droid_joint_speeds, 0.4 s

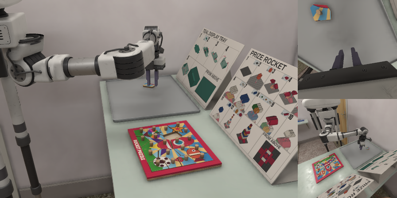R joints 29 95 -86 102 95 -93 10, 710 188 71, 0 0 -100, 89 -46 0, 24. Torso joints 539. Base. Camera 472 -994 526, 17 90 -41, 98 -19 -2

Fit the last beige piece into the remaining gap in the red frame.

[-0.61, 0.00, -0.08, -0.49, -0.02, 0.03, 0.10, 0.78, -0.009, 0.000, 0.000, 0.000]
